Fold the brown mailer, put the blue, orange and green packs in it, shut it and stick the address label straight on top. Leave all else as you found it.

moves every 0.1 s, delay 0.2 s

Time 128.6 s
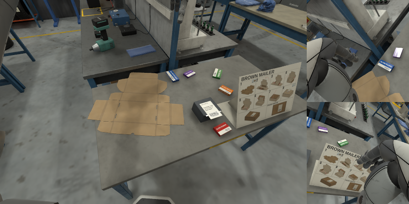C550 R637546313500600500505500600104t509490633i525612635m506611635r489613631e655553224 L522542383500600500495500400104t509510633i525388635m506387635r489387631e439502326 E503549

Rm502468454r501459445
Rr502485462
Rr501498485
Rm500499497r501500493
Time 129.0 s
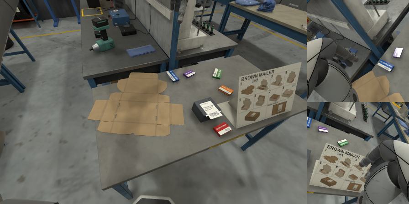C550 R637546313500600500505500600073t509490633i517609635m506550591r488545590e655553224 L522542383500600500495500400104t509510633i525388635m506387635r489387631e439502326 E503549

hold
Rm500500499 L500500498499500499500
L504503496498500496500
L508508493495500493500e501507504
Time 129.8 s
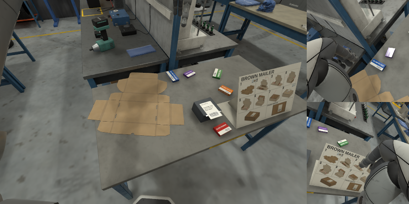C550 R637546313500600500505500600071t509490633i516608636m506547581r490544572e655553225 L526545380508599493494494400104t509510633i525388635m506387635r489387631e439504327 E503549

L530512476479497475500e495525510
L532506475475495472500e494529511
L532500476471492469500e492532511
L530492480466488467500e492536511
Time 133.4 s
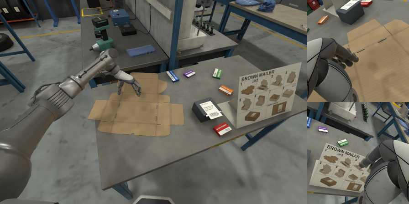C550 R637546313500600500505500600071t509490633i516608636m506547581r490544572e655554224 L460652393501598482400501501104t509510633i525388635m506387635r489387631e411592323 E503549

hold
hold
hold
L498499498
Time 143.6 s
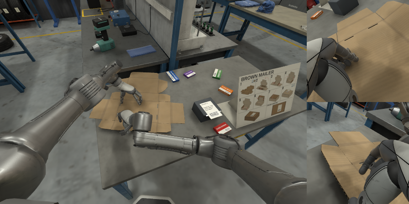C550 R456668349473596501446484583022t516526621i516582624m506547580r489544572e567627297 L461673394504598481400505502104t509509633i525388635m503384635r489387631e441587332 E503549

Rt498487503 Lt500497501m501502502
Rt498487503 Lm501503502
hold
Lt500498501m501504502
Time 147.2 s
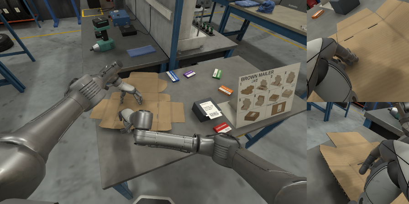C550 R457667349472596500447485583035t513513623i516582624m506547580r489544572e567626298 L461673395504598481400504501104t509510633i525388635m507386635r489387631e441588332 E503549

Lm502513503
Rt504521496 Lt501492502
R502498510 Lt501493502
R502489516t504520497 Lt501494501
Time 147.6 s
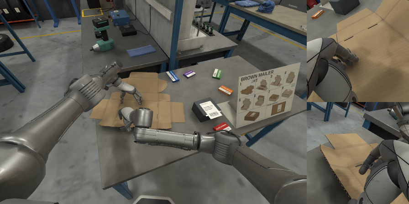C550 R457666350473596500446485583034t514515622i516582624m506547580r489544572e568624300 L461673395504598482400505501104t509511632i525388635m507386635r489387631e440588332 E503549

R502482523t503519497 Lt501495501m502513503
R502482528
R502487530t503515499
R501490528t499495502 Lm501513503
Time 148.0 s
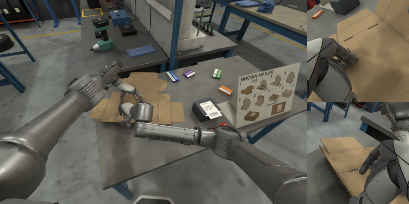C550 R457660355473596500446485583024t516524620i516582624m506547580r489544572e568621303 L461673395505598481400505501104t509512632i525388635m507387635r489387631e440588332 E503549

R503493527502499502500t498489503
R503498528505500504500t498488503 Lm499513503
R504503528508500505500 Lm499514503
R503509526510500506500 Lm498514503
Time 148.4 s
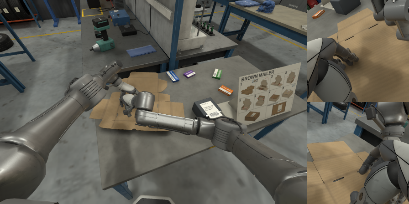C550 R458657366472596501445483582024t515525621i516582624m506547580r489544572e567616308 L461673394505598481400505500104t509511632i525388635m508387635r489387631e441587331 E503549

R503514524510500506500e495512489
R503519521509500506500e492516486
R502514511e495511490
R499497493498501499500e502498502 L498513491498501504500
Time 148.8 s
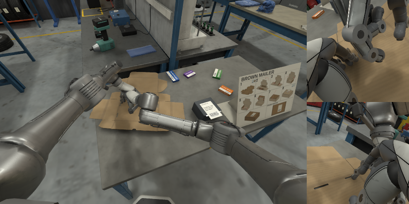C550 R459660378464593513447468579028t515520622i516582624m506547580r489544572e566618306 L461673394505598481400505501104t509511632i525388635m508387635r489387631e441587331 E503549

R497483478492501495500e508486512 Lm498514503
R496483469489500493500e508483514
R499490466490500493500e508488509 Le502507497
R505498464492500495500
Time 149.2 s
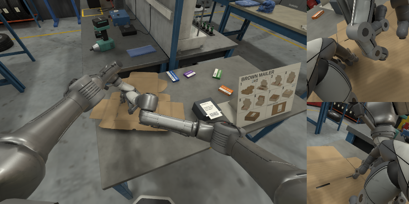C550 R459658374466594510447473580028t515520622i516582624m506547580r489544572e566618306 L461673394505598481400505501104t509511632i525388635m507387635r489387631e440588331 E503549

R516502467495499496500
R529505473498499496500
R540506479501498496500 Lm498515504
R549506486502497496500
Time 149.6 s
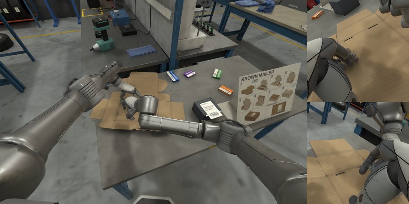C550 R463657360473596501445483582028t515520622i516582624m506547580r489544572e572617306 L461673394505598481400505502104t509511632i525388635m507387635r489387631e440588331 E503549

R555505491503497495500e550490490
R557505494503497494500
R556506494503496494500
R554508493503496494500
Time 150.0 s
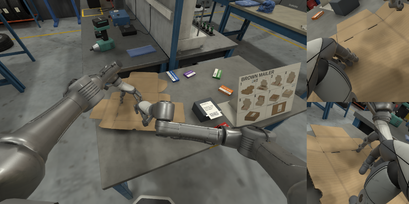C550 R483659355478597505442483579028t515520622i516582624m506547580r489544572e589617301 L461673394505598481400505502104t509511632i525388635m507387636r489387631e439588331 E503549

R550510495504497494500
R544514497504497494500 Lm498515503
R534513504503497495500e522487493
R523509516e512485504 Lm498514502e506506498
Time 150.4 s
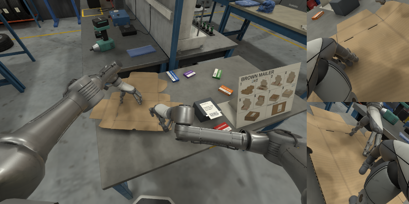C550 R507663353487598511436483575028t515520622i516582624m506547580r489544572e610612293 L461673394505598481400506502104t509511632i525388635m506387636r489387631e439588331 E503549

R512503527500499498500e501486513
R504501532e493489517
R495499532500501500500e486492519
R488499531500503500500e480498518 Lm499514503
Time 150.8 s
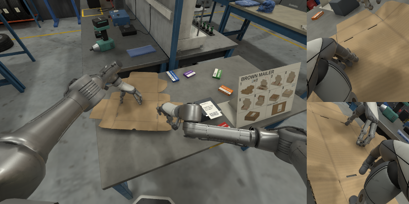C550 R513665360489599512434484573028t515520622i516582624m506547580r489544572e612608294 L461673394505598481400505502104t509512632i525388635m506388635r489387631e440588331 E503549

R482500527502505501500e475507513
R476499521504506503500e473518503
R472498513507507505500e472528494 L497513491e502507497
R469498505508507506500
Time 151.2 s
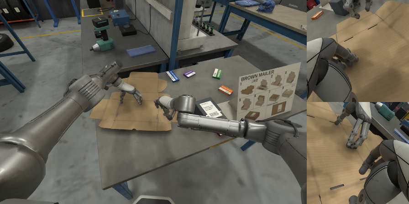C550 R507665373488598514439481577028t515520622i516582624m506547580r489544572e603608301 L461673394505598481400505502104t509512632i525388635m507388635r489387631e439589331 E503549

R468498498508506505500 Lm498514503
R468499490506504503500
R470500484
R474501479502501501500
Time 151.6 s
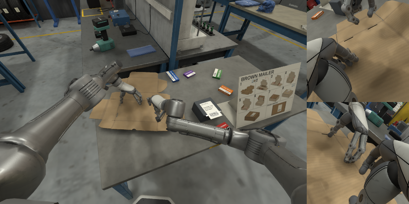C550 R496664374483596523446471579028t515520622i516582624m506547580r489544572e594618297 L461673394505598481400505502104t509512632i525388635m506387635r489387631e440587331 E503549

R481500481
R490501489
R496500497
R500501500
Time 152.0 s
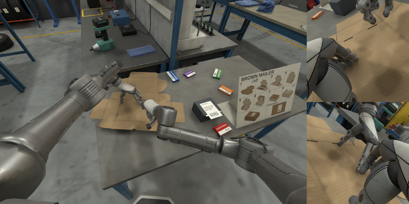C550 R487664366483595526447469579028t515520622i516582624m506547580r489544572e587625293 L461673394505598481400505502104t509512632i525388635m506387635r489387631e441587331 E503549

Lm499514503
R499495494499499502500
R495483480499498506500e511500495
R486479469499497509500
R472487468500496509500 Lm499514503
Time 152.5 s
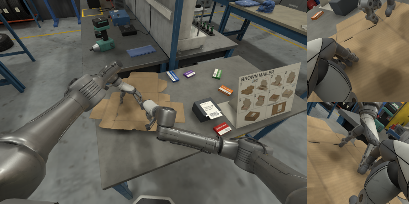C550 R486663365482595526447468579028t515520622i516582624m506547580r489544572e587626292 L461673394505598481400505502104t509512632i525388635m506387635r489387631e440587331 E503549

R459498471499496509500
R452503473499496509500
R454506475499497508500e469518486
R460509478500497507500e472515485
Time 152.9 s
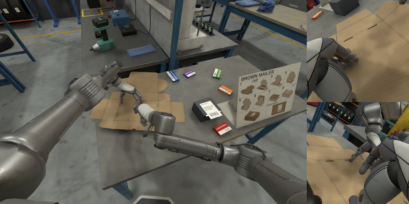C550 R476658353469592524448462577028t515520622i516582624m506547580r489544572e585630287 L461673394505598481400505502104t509512632i525388635m506387635r489387631e440587331 E503549

R471516484500498505500e478514484 Lm500514503
R484523492500499503500
R495526500
R500521507
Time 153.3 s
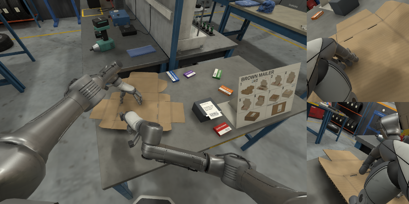C550 R460661343459589522448458575028t515520622i516582624m506547580r489544572e574637281 L461673394505598481400505502104t509511632i525388635m506387635r489387631e441587331 E503549

R501512511
R501504515
R501496517499500500500 Lm500515503
R500486516497500499500
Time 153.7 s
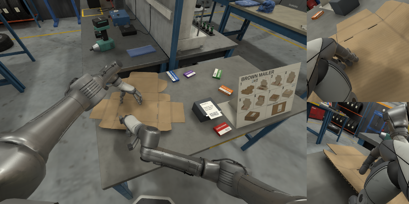C550 R458670345458588522449458575028t515520622i516582624m506547580r489544572e571639277 L461673394505598481400505502104t509511632i525388635m506387635r489387631e441587331 E503549

R500480516494500497500
R499479518491500493500e502467547
R499481521487500491500t500502499
R499484524486500490500t501503499
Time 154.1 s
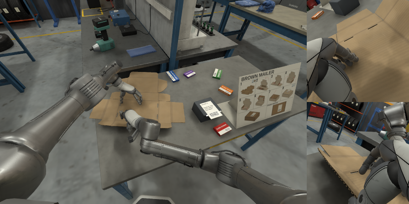C550 R458665351460590518448461576030t514518623i516582624m506547580r489544572e571634286 L461673394505598481400505501104t509511632i525388635m507387635r489387631e441587331 E503549

R499488521488499491500t501505499
R500492512493499495500
R500496505497500498500t501506499 Lm499515503
hold
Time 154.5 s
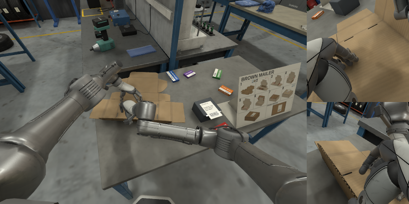C550 R458660359471596502445481581032t514517623i516582624m506547580r489544572e569620304 L461673394505598481400505501104t509511632i525388635m507387635r489387631e441587331 E503549

R500499501t501506499
R500498502
R501496511
R502493521501500501500t501505498 Lm498515503
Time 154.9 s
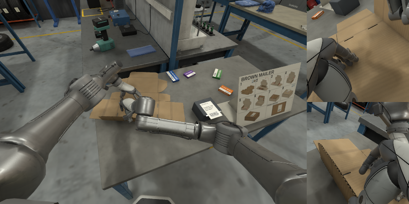C550 R458659360472596500444484582030t514518623i516582624m506547580r489544572e568618306 L461673394505598481400505501104t509511632i525388635m507387635r489387631e441587331 E503549

R502495527504500502500
R503500528507500504500
R503506527508500505500
R503511525509500506500
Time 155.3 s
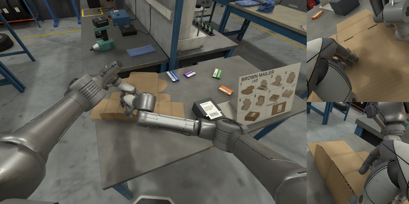C550 R459658366471596502445482581028t515520622i516582624m506547580r489544572e568616308 L461673394505598481400505502104t509511632i525388635m507387635r489387631e441587331 E503549

R503516522509500506500t501504500
R503517517508500505500
R501503502501500501500t500503501
R498488487494500496500e508486513 Lm499516503
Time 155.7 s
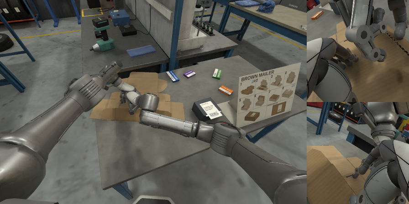C550 R459662378463592514447467578027t515521621i516582624m506547580r489544572e565621303 L461673394505598481400505502104t509511632i525388635m506387635r489387631e440587331 E503549

R496483475490500493500e509480518
R498487468489500492500t500501501e508483514 Lm500516503
R504494465491499494500e511493504
R513500466494499496500t500499501e518501497
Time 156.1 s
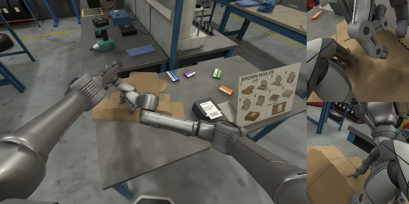C550 R459658373467594509446473580026t515522622i516582624m506547580r489544572e567617306 L461673394505598481400505502104t509511632i525388635m506387635r489387631e441587331 E503549

R526505471498499497500t500498500e529504491
R538506478500498496500
R548506485502497495500t500498500
R553505491503497495500 Lm499516504
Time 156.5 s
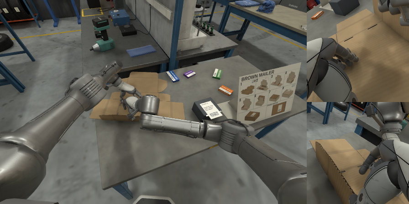C550 R464657360473596502444483581026t515522623i516582624m506547580r489544572e575617306 L461673394505598481400505502104t509511632i525388635m506387635r489387631e441587331 E503549

R556506493503497495500t500499500
R556506494503497494500
R554507494503496494500e545483487
R551508494503496494500e541483487 Lm499516503
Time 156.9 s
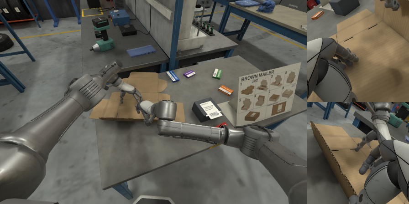C550 R485659356479598505440482578028t515520623i516582624m506547580r489544572e593616300 L461673394505598481400505502104t509511632i525388635m507387636r489387631e441587331 E503549

R545512497503497494500e533486487
R537515501503497494500
R526510513502498496500
R515505523 Lm500515502
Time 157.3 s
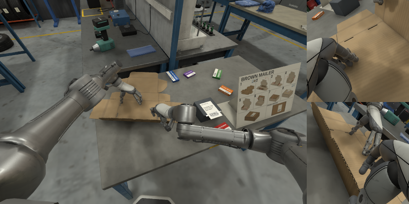C550 R506663354486599510435483574028t515520623i516582624m506547580r489544572e610610294 L461673394505598481400506502104t509512632i525388635m506387636r489387631e440588331 E503549

R505501531
R498500532
R490499531500502500500
R484500528501504500500t500501499
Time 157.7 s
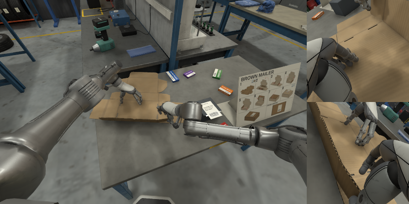C550 R514666362489599511434484573029t515519623i516582624m506547580r489544572e612606295 L461673394505598481400505502104t509512632i525388635m507388635r489387631e440588331 E503549

R477499523504505502500 Lm499515503
R473498516506506505500
R470498507508507506500e473530491
R468498500508507505500
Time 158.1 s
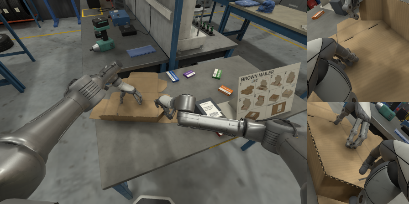C550 R508665373489598513437482575029t515519622i516582624m506547580r489544572e604607301 L461673394505598481400505501104t509512632i525388635m507387635r489387631e440588331 E503549

R467500492506505504500
R468501486504503503500
R472500481t500502501
R477500478
